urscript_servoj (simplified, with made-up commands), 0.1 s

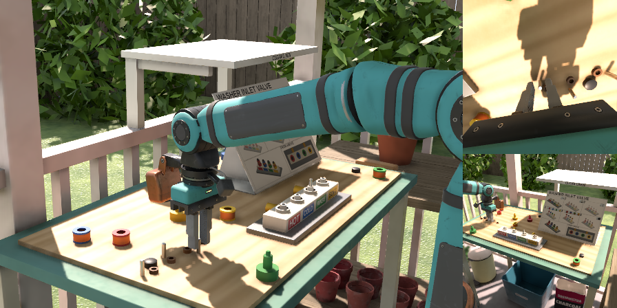R joints -14 -8 115 0 73 -6, 552 118 40, 0 0 -100, -34 94 0, 23. Base. Camera -384 609 517, 83 -49 -27, -51 -86 2
servoj([-0.2379, -0.1320, 2.0049, -0.0026, 1.2695, -0.1106])
rq_move(202)
set_base([0.000, 0.000, 0.0000])

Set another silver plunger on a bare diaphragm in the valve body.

servoj([-0.2393, -0.1312, 2.0044, -0.0027, 1.2704, -0.1092])
rq_move(241)
